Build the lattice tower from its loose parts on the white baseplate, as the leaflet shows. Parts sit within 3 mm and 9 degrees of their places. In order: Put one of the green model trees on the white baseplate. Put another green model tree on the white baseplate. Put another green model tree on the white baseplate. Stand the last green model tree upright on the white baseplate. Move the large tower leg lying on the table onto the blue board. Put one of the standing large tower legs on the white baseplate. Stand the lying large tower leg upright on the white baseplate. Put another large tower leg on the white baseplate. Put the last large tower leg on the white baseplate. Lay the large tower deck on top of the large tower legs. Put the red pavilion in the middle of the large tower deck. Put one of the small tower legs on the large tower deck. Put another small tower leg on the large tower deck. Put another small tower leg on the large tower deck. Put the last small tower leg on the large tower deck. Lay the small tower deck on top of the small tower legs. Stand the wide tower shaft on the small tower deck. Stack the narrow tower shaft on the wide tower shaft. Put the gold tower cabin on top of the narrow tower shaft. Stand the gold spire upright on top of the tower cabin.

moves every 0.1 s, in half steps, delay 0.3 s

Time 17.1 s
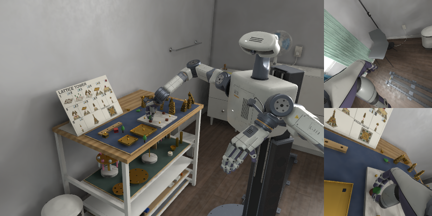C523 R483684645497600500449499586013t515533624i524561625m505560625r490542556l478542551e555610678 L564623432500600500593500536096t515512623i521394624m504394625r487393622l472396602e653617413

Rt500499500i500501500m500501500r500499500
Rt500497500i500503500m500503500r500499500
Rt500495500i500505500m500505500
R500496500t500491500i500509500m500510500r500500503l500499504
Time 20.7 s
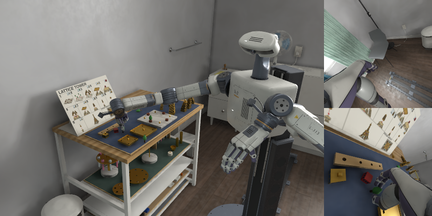C523 R441688614525597507473500596022t515530623i523567625m506567624r490540565l479539559e512637620 L564623433500600500593500536096t515512623i521394624m504394625r487393622l472396602e653617413

Rt500503500i500496500m500495500
Rt500504500i500494500m500495500
Rt500502499i500498499m500499499
Rt501509497i499496498m500497498r500500499l500500499
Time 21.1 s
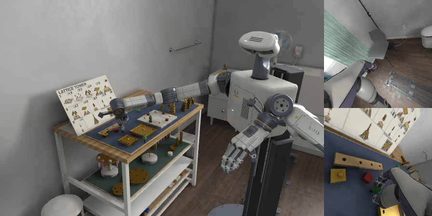C523 R441688614525597507473500596018t515531624i524564626m506564626r490540566l479539559e512637620 L564623433500600500593500536096t515512623i521394624m504394625r487393622l472396602e653617413

Rt501516495i499494498m500495497r500500497l500500497
Rt502518494i499492497m499493497l501500497
R500492500i499491497r500500497
R500476500m499492497r500500497l501501498
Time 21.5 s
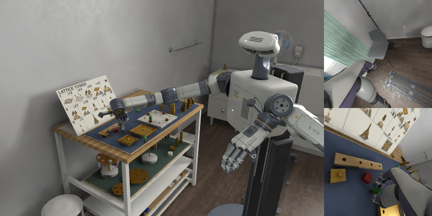C523 R441688614525597507473500596016t515531625i524562626m506562625r490540566l479539560e512637620 L564623433500600500593500536096t515512623i521394624m504394625r487393622l472396602e653617413

R511464513500498500500m500492497l501501498
R533462533500492500500t501513496i498493498m500493497r500500497l500500498
R557470558500488500500t501510497i498494498m500495498l500500498
R573474575500486500500t501512496i498493498m500494497r500501497l500500498e555496624
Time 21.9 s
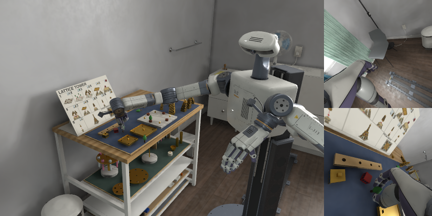C523 R441686614525597507473500596013t515534624i524561625m506561625r490540562l479539556e512636620 L564623433500600500593500536096t515512623i521394624m504394625r487393622l472396602e653617413

R582478584500486498500t501514496i499492498l500501498e564484627
R588478587500484498500t501516495i499491497m500493497r500501498l500501498e571472623
R587480582500484498500r500501498e581464616
R586480584500484498500l500501499
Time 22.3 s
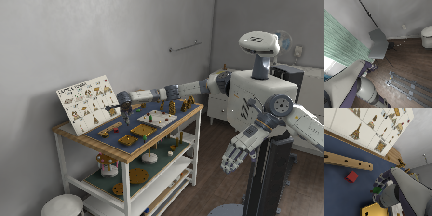C523 R450679623523597509467500594013t515533624i524562625m506561625r490540559l479540553e519636637 L564623433500600500593500536096t515512623i521394624m504394625r487393622l472396602e653617413

R586480584498486498500r499501499
R586478586498486498500
R586478586500484500500
R585478582500484500500
